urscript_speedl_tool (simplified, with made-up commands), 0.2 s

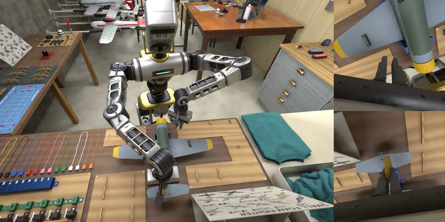R -14 671 227, -1 100 1, -99 -1 -11, 5. L 66 684 541, 0 100 1, -86 0 51, 12. Base. Camera 851, 0 72 69, 100 0 0

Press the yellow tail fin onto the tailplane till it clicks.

right: speedl(in_tool([0.000, 0.000, 0.000, 0.00, 0.00, 0.00]), a=5)
right: rq_move(255)
left: speedl(in_tool([0.155, 0.184, 0.010, 0.05, 0.01, 0.61]), a=5)
left: rq_move(241)
set_base([0.000, 0.000, 0.00])
